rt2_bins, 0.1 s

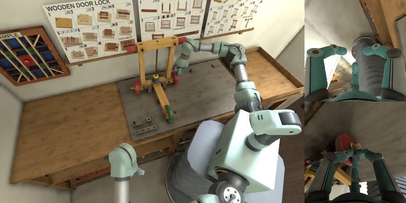R 514 -452 935, 9 10 -99, -97 22 -7, 9, tips 0 -14 146, 10 5 146, -11 6 146. L 425 309 988, 0 1 -100, 71 -71 -1, 44, tips 0 30 133, 26 -15 133, -26 -15 133. Base. Camera 272 380 1780, 27 -49 -83, -86 -51 2

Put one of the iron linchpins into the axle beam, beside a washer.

0 128 128 128 128 128 128 255 128 128 128 128 128 128 128 128 128 128 128 128 128 128 128 176 128 128 128 128 128 128 128 128 128 128 128 128
